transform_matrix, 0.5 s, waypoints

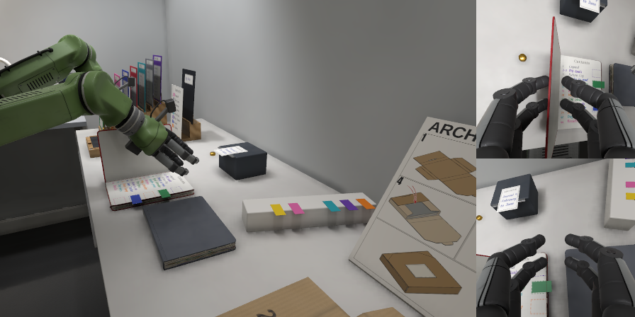R 596 -7 118, 73 8 -68, -4 -99 -16, 26, tips 18 -21 147, 18 21 147, -18 21 147, -18 -20 147. L 521 226 137, 48 -23 -85, 3 -96 27, 15, tips 18 15 147, 18 -15 146, -18 -15 146, -18 15 146. Base. Camera 386 -660 379, 44 82 -35, 88 -47 2
right matrix: 0.682 -0.037 0.730 0.596 -0.139 -0.987 0.080 -0.007 0.718 -0.156 -0.679 0.118; gripper: 0.026; thumb: 0.018 -0.021 0.147; index: 0.018 0.021 0.147; middle: -0.018 0.021 0.147; ring: -0.018 -0.020 0.147
left matrix: 0.879 0.026 0.476 0.521 0.152 -0.961 -0.229 0.226 0.451 0.274 -0.849 0.137; gripper: 0.015; thumb: 0.018 0.015 0.147; index: 0.018 -0.015 0.146; middle: -0.018 -0.015 0.146; ring: -0.018 0.015 0.146
base: 0.000 0.000 0.000

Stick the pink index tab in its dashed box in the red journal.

right matrix: 0.628 -0.133 0.767 0.698 -0.443 -0.871 0.212 -0.172 0.640 -0.473 -0.606 0.125; gripper: 0.027; thumb: 0.018 -0.020 0.146; ring: -0.018 -0.021 0.147
left matrix: 0.879 0.026 0.476 0.521 0.152 -0.962 -0.229 0.225 0.452 0.274 -0.849 0.137; gripper: 0.014
